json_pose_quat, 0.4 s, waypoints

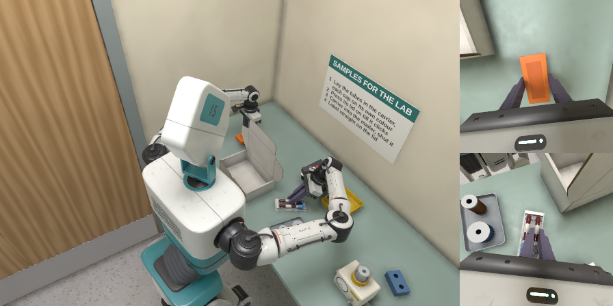R 475 -84 24, -37 34 -86, 68 73 0, 12. L 609 332 43, 0 0 -100, 18 98 0, 59. Base. Camera -288 -570 1196, 45 54 -71, 76 -65 0
{"right": {"position": [0.475, -0.084, 0.024], "rotation": [0.242, -0.352, -0.899, -0.094], "gripper": 0.012}, "left": {"position": [0.609, 0.332, 0.043], "rotation": [0.000, 0.091, 0.996, 0.000], "gripper": 0.059}, "base": [0.000, 0.000, 0.000]}

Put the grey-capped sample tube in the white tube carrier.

{"right": {"position": [0.476, -0.084, 0.025], "rotation": [0.238, -0.356, -0.899, -0.095], "gripper": 0.027}, "left": {"rotation": [0.000, 0.093, 0.996, 0.000], "gripper": 0.048}}
